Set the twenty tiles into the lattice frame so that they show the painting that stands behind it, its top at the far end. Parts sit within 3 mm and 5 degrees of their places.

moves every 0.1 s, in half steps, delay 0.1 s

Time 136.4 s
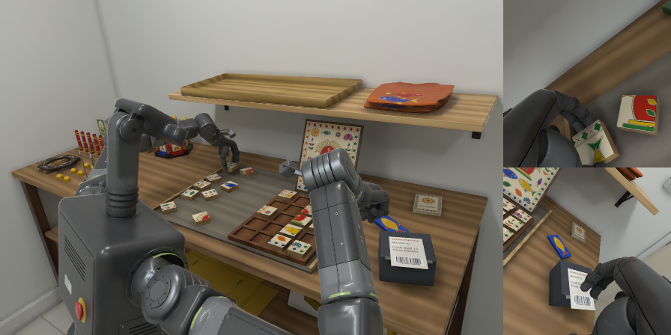C524 R546614416511599513565483574054t515512624i524581626m506582625r490540566l478539559e520610323 L466653603500600500447500415044t515483624i524424625m506425625r490460563l479461557e383606545

L554480391499540501500i500506499r500500497l500500498e504488499
L559496379497544503500m500507499l500500498e511496500
L559498379497544503500e517496500
L559498379497544503500r500499497l500499498e524490499
L557498380497544503500e533490500
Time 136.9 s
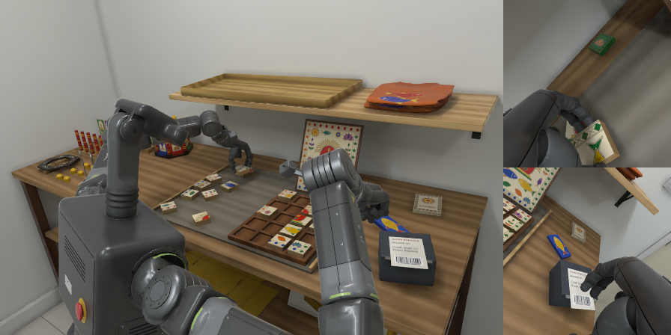C524 R546614416511599513565483574054t515512624i524581626m506582625r490540566l478539559e520610323 L479648577498600499423498437043t516483624i524425625m506425625r490460560l479460554e384603545

L559498379497544503500e542488498
L559498381497544503500r500499498l500499498e550490497
L559496379497544503500
L557498380497544503500
L557500380499544501500r499498499
